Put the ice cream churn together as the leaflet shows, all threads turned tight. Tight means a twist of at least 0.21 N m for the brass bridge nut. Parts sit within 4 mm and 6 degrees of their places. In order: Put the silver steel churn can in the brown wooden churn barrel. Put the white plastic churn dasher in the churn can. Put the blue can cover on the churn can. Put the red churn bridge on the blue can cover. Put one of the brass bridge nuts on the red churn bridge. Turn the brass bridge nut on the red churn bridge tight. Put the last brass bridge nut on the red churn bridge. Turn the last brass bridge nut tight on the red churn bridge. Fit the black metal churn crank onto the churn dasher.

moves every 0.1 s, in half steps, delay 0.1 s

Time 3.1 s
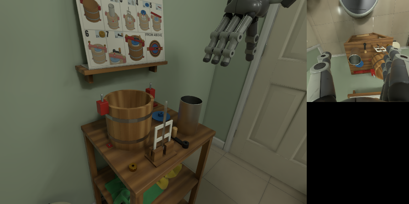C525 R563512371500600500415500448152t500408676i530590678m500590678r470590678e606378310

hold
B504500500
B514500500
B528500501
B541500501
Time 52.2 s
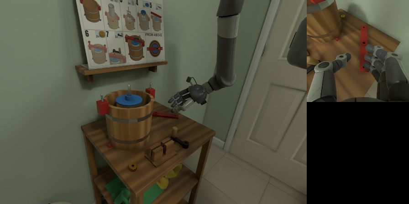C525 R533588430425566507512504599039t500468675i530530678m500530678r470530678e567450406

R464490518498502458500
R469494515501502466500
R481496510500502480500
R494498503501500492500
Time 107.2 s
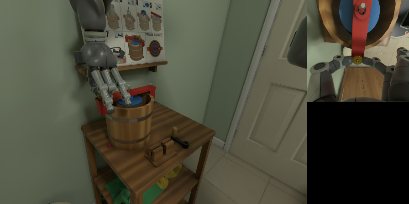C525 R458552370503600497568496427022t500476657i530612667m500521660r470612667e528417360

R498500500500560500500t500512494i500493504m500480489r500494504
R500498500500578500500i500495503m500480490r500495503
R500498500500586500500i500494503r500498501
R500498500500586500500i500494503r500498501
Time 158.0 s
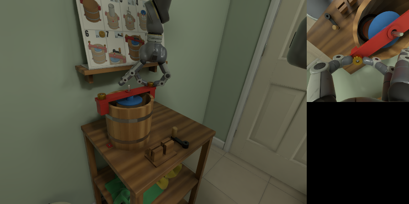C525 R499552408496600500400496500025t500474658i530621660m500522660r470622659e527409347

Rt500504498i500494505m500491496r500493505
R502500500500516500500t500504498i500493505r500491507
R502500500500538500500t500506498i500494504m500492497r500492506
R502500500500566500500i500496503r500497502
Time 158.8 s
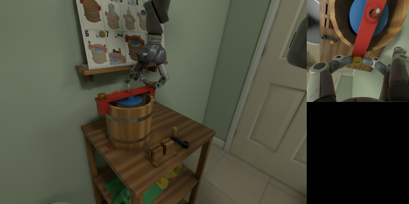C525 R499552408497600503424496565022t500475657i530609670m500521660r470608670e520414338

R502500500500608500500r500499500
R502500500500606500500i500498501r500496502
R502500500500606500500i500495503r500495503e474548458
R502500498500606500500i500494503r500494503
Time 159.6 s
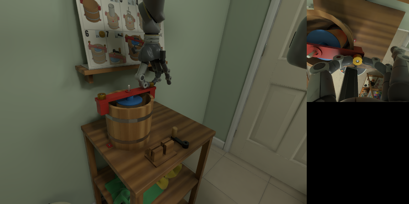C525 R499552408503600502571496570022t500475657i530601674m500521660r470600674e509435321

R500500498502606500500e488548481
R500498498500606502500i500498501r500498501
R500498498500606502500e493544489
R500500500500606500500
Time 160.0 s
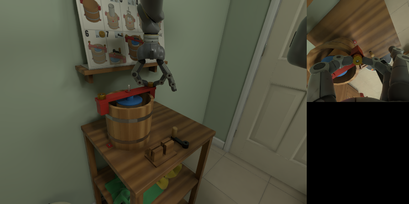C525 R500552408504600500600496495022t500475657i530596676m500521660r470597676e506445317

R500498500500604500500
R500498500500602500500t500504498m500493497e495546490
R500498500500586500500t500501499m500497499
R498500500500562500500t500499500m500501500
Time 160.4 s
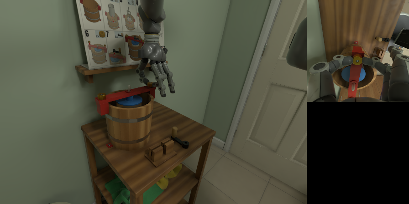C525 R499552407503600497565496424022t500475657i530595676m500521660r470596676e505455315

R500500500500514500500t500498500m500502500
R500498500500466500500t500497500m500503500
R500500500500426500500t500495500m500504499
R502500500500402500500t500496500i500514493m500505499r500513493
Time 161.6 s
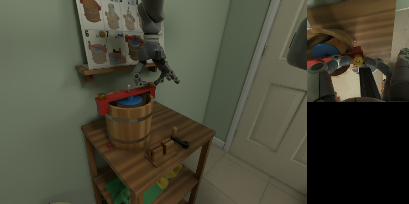C525 R499552408503600502582496557035t500470657i530621660m500528660r470623659e508436320

R502500500500396500500i500502498r500504496
R500500500500396500500e521452528
R500498500500394500500
R500498500500394500500e526454536
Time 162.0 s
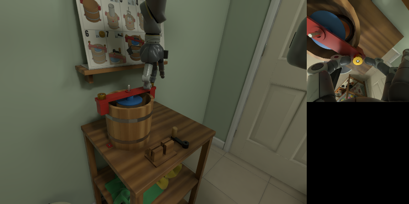C525 R499552408500600504504496600035t500470657i530624657m500528660r470622660e514423328

R500498500500394500500
R500500500500394500500
R500500500500390500500t500505501m500495500r500503497e533462549
R500500500500390500500
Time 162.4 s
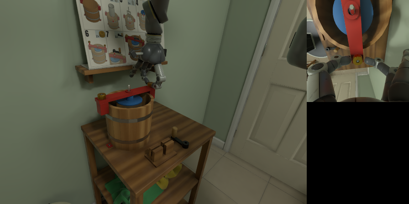C525 R499552408497600503437496577035t500470657i530624657m500528660r470622660e519416336

R500498500500398500500m500495500
R500498500500418500500t500503500m500495500e523482534
R500498500500444500500t500499499m500499499
R500500498498474500500t500500498i500498502m500497498r500502498
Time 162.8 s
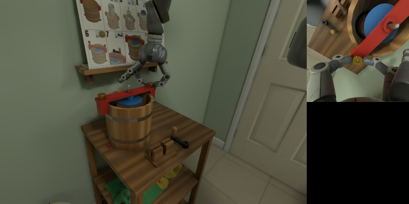C525 R499552408496600501401496512025t500474659i530624657m500523660r470621660e525409345

Rt500502498i500493506m500494497r500498501
R502500500500500500500t500504498m500492497r500494505
Ri500492506m500493497r500493505
Rt500505499i500492506m500492497r500495504
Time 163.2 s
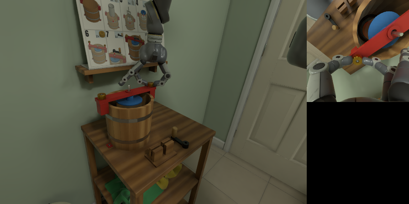C525 R499552408496600500400496500023t500474657i530619662m500521659r470616665e526409347

R502500500500508500500i500492506r500496503
R502500500500530500500i500492505r500494504
R502498500500556500500i500492505m500491497r500497502
R500500500500584500500i500492505e472522461
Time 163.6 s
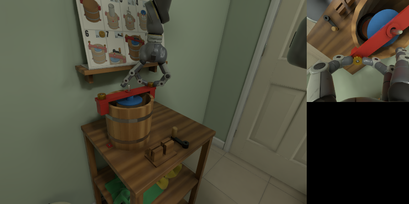C525 R499552408496600500401496510022t500475657i530610669m500521659r470610669e526409346

R502500502500604500500t500504498i500492505r500498501
R502500500500610500500e465536447
R502500500500610500500
R502500500500608500500m500491496r500497502
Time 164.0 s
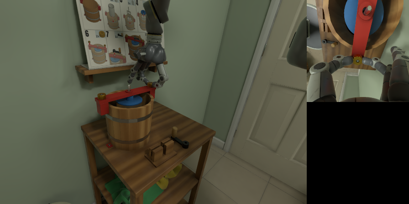C525 R499552408498600503441496581022t500475657i530600674m500521660r470606672e517418333

R502500500500608500500e469546453
R502500500500606500500
R502500500500606500500i500499500r500500499
R502500500500606500500e478550464
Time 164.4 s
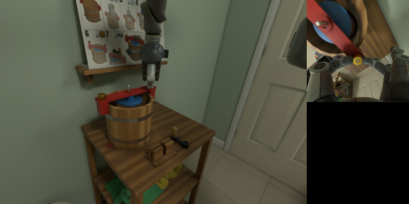C525 R499552408501600504510496599022t500475657i530599675m500521660r470603673e512425326

R502500500502606500500i500499500r500499500
R500500498502606500500i500497501r500495503
R500500498500604500500r500493503e486548479
R500500498500604502500
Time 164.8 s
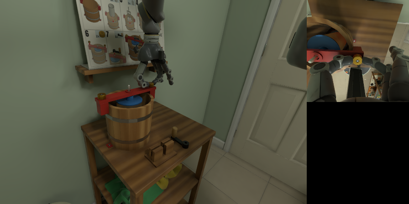C525 R499552408504600502585495552022t500475657i530596676m500521660r470600674e507439318

R500500498500606502500e490546485
R500498498500606500500i500499500r500498501
R500498500500606500500
R500500500500606500500e493548493
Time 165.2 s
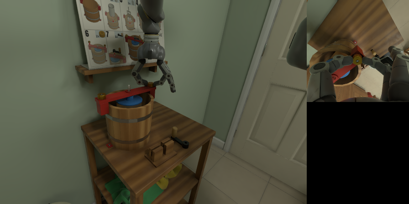C525 R500552408504600499598496483022t500475657i530595676m500521660r470596676e506447316

R500498500500606500500
R498500500500594500500t500502499m500496498
R500500500500572500500t500500499m500499500
R500498500t500498500m500501500
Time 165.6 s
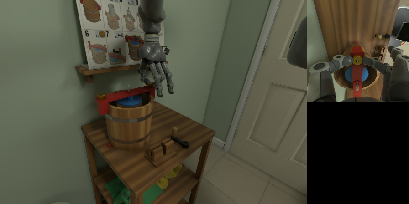C525 R499552407503600497557496418022t500475657i530595676m500521660r470594676e505456315

R500500500500484500500t500497500m500502500
R500500500500442500500t500496500m500504499e502478500
R500500500500412500500t500496500i500509496m500506499r500509496
R502498502500396500500i500516491m500505500r500517491e503464508
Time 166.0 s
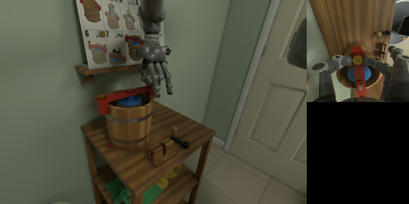C525 R499552407503600497562496421028t500472657i530595676m500524660r470594676e505455315

R502498500500394500500i500517490r500517490
R502500500500394500500i500516490r500516490
R500500500500394500500i500512492r500514489
R500498502500394500500i500510492r500511492e509458509
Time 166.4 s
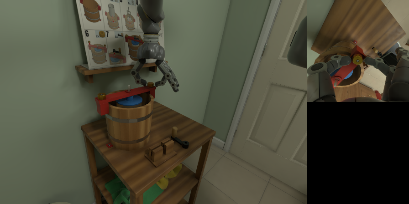C525 R499552407504600499599496490035t500470657i530614666m500528660r470613666e506446317

R500498500500394500500i500506495
R500500500500394500500i500504496r500503497
R500500500500394500500i500502498
R500498500500394500500r500501499e516454521
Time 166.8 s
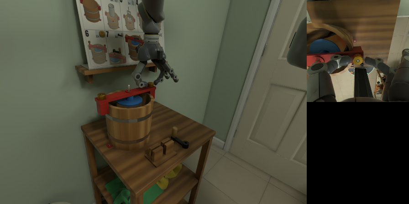C525 R499552408503600503575496566036t500469657i530623658m500528660r470623658e508435320

R500498500500396500500
R500500500500396500500
R500500500500396500500
R500498500500394500500e526456538
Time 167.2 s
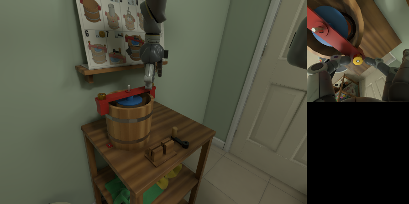C525 R499552408500600504492496600036t500469657i530624657m500528660r470625657e514422329

R502498500500392500500
R502500500500392500500t500503500m500498500
R500500500500390500500t500505500m500495500e533466549
R500498500500390500500
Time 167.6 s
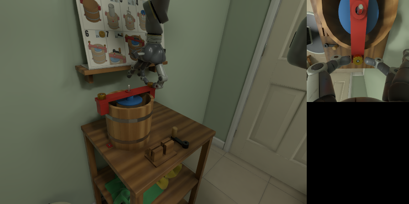C525 R499552408497600503428496569035t500470657i530624657m500528660r470625657e520415337

R498498500500408500500t500504500m500495500
R500498500500434500500m500495500
R502500500500464500500t500498500m500499500e507496513
R500500500498488500500t500500499i500497503m500497498r500497503
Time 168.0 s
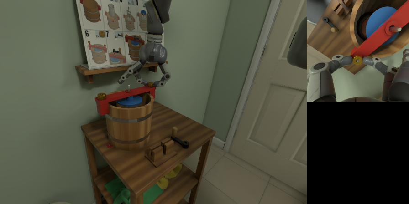C525 R499552408496600501400496506025t500474658i530624657m500522660r470624657e526409346

Rt500502498i500494505m500494496r500494505
Rt500503498i500492506m500493496r500493506
R502500500500502500500t500505498i500492506m500492497r500492506
R502498500502520500500t500505499i500492506r500492506
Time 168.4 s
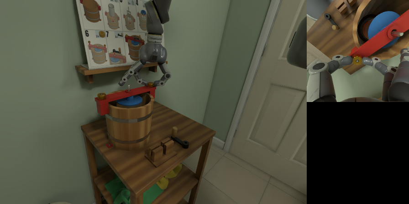C525 R499552408496600500400496500023t500474657i530619662m500521659r470619661e526409347

R502498500500544500500i500492505r500492506
R502498500500574500500i500492505m500492497r500492505
R502500500500598500500i500492505r500492505e467526451
R502500500500608500500i500492504r500492505
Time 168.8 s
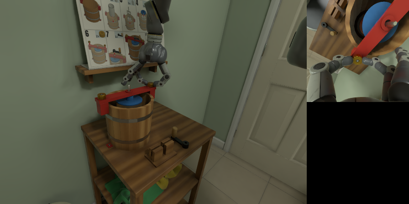C525 R499552408496600501406496533022t500475657i530609668m500521659r470610668e523411342

R502500500500612500500i500492504r500492505
R502500500500610500500i500493504r500492504e467542449
R502498500502608500500
R500500500502606500500i500495503
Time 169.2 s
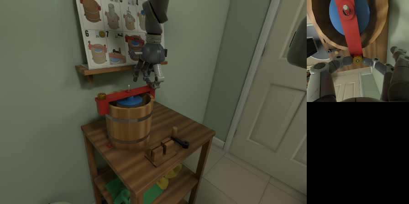C525 R499552408499600504472496596022t500475657i530599674m500521659r470598675e514422328

R502500500500604500500r500497501e476550462
R502498500500606500500
R500500498500606500500
R500500498500606502500e483548471
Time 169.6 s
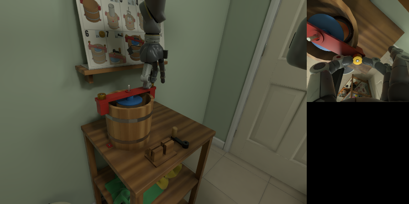C525 R499552408502600504542496591022t500475657i530595676m500521660r470595676e510431322

R500498500500606502500
R500500500500604500500
R500500500500604500500e489550485
R500498500500606500500
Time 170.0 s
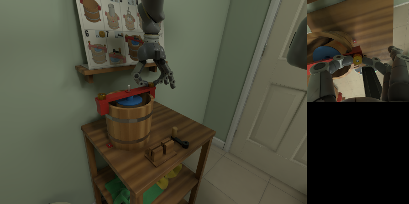C525 R499552408504600501595496531022t500475657i530595676m500521660r470595676e507441318

R500500498500606500500
R500500500500606500500
R500498500500606500500e495546490
R500498500500600500500t500503499m500494498
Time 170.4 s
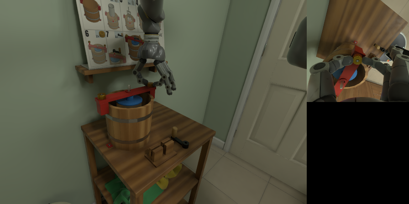C525 R499552408504600498588496452022t500475657i530595676m500521660r470595676e505451316

R500498500500582500500t500501499m500498499
R500498500500554500500t500499500m500501500
R500500500500506500500t500498500m500502500
R500500500500460500500t500496500m500503500
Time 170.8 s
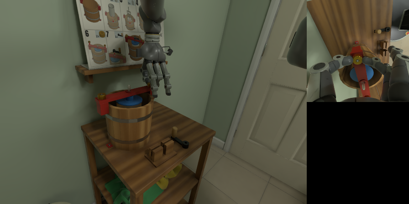C525 R499552407502600496543496410024t500474658i530595676m500522660r470595676e505458315

R500500500500426500500t500495500i500502499m500505500r500502499e502474502
R502500500500406500500t500496500i500515492m500505499r500515492
R502500500500400500500t500498500i500517491r500517491
R500498500500400500500i500516490m500501500r500516490e504460504
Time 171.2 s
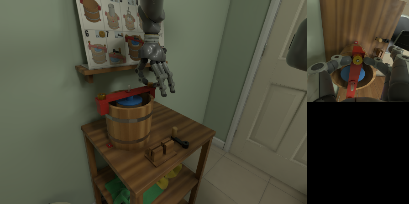C525 R499552407503600498581496441033t500470657i530599674m500527660r470599674e505453315

R500500502500400500500i500515489r500515490
R500500500500400500500i500513490r500512491
R502500500500400500500r500508493e509460507
R502498500500400500500i500504496r500503497
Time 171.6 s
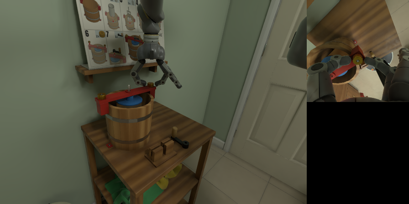C525 R499552408504600500599496515035t500469657i530620661m500528660r470621660e506443318

R500498500502400500500i500502498r500505496
R498498500502402500500t500505500m500495500
R500500500500400500500t500512500m500488500e514458521
R500500500500404500500m500488500
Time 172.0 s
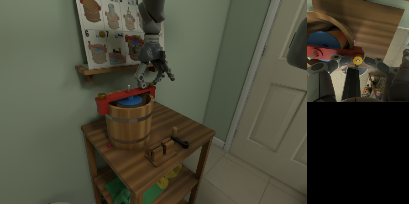C525 R499552408502600504560496580033t500470657i530624657m500527660r470623658e509433321

R500500500500424500500t500509500m500501500
R500500500500448500500t500498499i500499501m500497498r500499501
R500502502500474498500t500499497i500494505m500492495r500496504
Rt500501497i500493506m500488494r500493506
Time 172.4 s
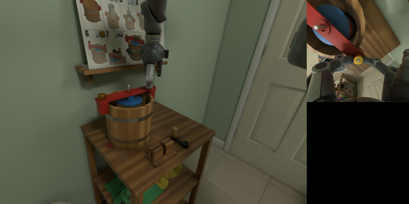C525 R499552407500600504505496600024t500477659i530625657m500524661r470625657e512425326

R500500500500500500500i500492506m500491496r500491508
Rt500505498i500492506m500491496r500490507
Ri500492506r500493505
R500500498500504500500t500506498i500492505m500488495r500494504
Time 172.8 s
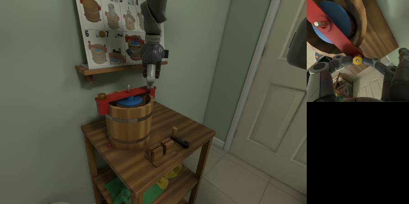C525 R499552408500600504501496600023t500475657i530615664m500521660r470614666e513425326

R500498498500514500500t500510495i500492505m500482491r500493504
R500498498500526500500t500511495i500492505m500480490r500494504
R500500498500542500500t500512495i500492505m500480490r500494503
R500498498500552500500i500492504m500480490r500495503e488526479
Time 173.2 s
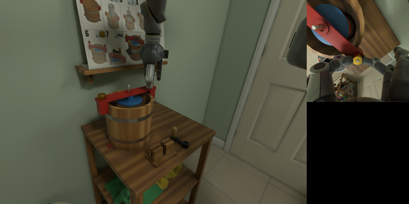C525 R499552408501600504512496599021t500476657i530606671m500520660r470606671e512426325

R500498498500556500500i500493504r500496502
R500498500500558500500i500494503m500479489r500496502
R500500500500558500500
R500500498500556500500e490530483
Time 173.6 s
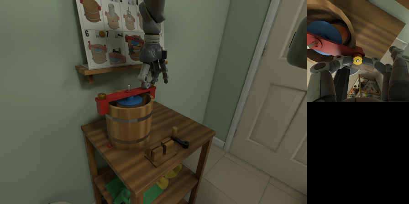C525 R499552408502600503552496585021t500476657i530597676m500520660r470600674e509432322

R500498500500556500500r500497501
R500500500500556500500
R500500498502556500500
R500498500502556500500r500498501
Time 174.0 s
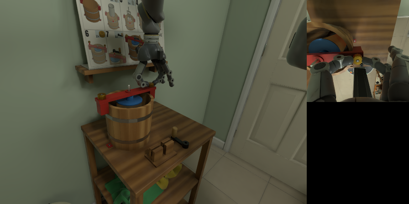C525 R499552408504600502583496555021t500476657i530595676m500520660r470596676e508438319

R500498500500556500500e493528491
R500500500500556502500
R500500500500558500500
R500498498500558500500
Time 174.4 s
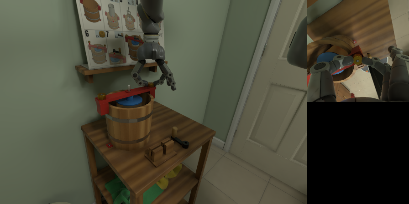C525 R499552408504600501599496515020t500476657i530595676m500520660r470595676e506444317

R498500500500558500500
R500500500500554500500e496530496
R500498500500540500500
R500500502500528500500
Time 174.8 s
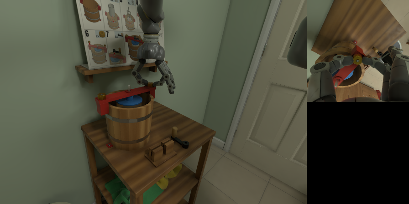C525 R499552407504600499595496470021t500476657i530595676m500520660r470595677e505450315

R501500506500522500500
R503498506500520500500
R502500504500518500500
R503500506500518500500
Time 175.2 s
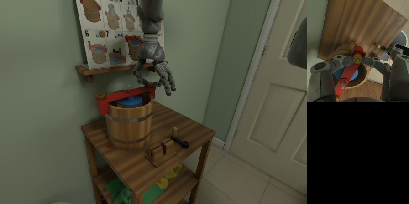C525 R499552407504600498590496456020t500476657i530595676m500520660r470595677e505451315

R503498506500516500500
R503500506500512500500
R502500504500510500500
R502498504500510500500
